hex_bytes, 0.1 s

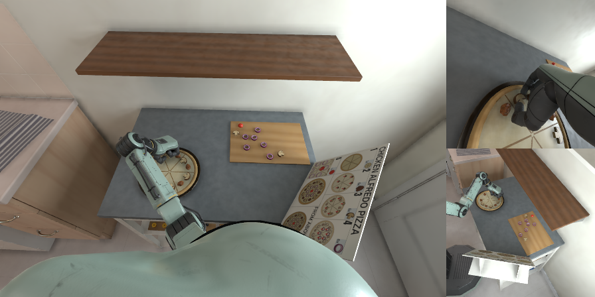R -251 754 508, 0 100 0, 61 0 79, 11, tips 22 34 129, 23 76 130, 8 53 80, -13 50 71. Base. Head 26 54. Camera 772, 0 81 59, 100 0 0

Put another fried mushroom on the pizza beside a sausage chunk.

80080080F800800800E8D8007F080B800814801800800800800800800800800800800800
